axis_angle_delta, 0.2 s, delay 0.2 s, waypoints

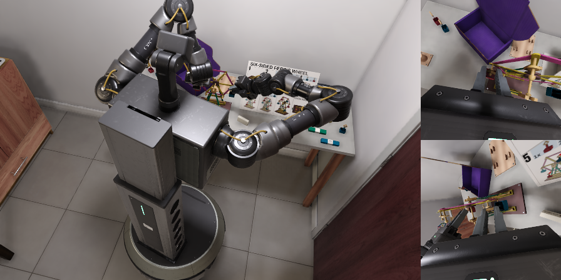R 496 -48 163, 18 73 -66, 19 -68 -71, 14. L 455 120 163, 54 30 -78, 37 -92 -10, 20. Base. Camera -501 -404 1174, 54 25 -80, 47 -88 5

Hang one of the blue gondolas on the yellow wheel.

right position: 0.0 0.0 0.0; gripper: 1.2
left position: 0.0 0.0 0.0; rotation: -0.04 -0.02 -1.00 0.4; gripper: 3.0
base: 0.0 0.0 0.0
